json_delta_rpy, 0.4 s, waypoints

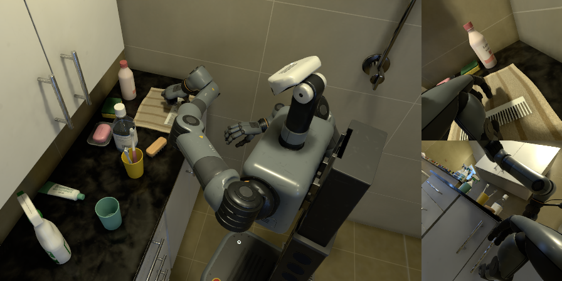R 321 -285 761, 48 48 -74, 51 53 67, 49, tips 17 14 123, 27 79 125, 6 80 125, -16 80 121. L 595 -246 889, 6 -13 -99, -91 -41 0, 28, tips 17 -16 108, 27 -76 109, 6 -44 72, -13 -41 64. Base. Camera -31 628 1893, 30 -58 -76, -86 -50 5

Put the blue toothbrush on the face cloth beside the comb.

{"right": {"position": {"x": 0.2, "y": 0.0, "z": -0.1}, "grip": 0.52, "thumb": {"thumb_x": 0.0, "thumb_y": 0.0, "thumb_z": 0.3}, "index": {"index_x": 0.2, "index_y": 0.2, "index_z": 0.0}, "ring": {"ring_x": -0.3, "ring_y": 0.2, "ring_z": 0.0}}, "left": {"position": {"x": 0.5, "y": 0.1, "z": -0.6}, "rotation": {"roll": 0.1, "pitch": 0.0, "yaw": 0.0}, "grip": 0.32, "thumb": {"thumb_x": 0.0, "thumb_y": 4.5, "thumb_z": 7.0}, "index": {"index_x": 0.5, "index_y": -7.5, "index_z": 9.0}, "middle": {"middle_x": 0.0, "middle_y": -1.3, "middle_z": 15.4}, "ring": {"ring_x": 0.1, "ring_y": 0.4, "ring_z": 2.4}}}
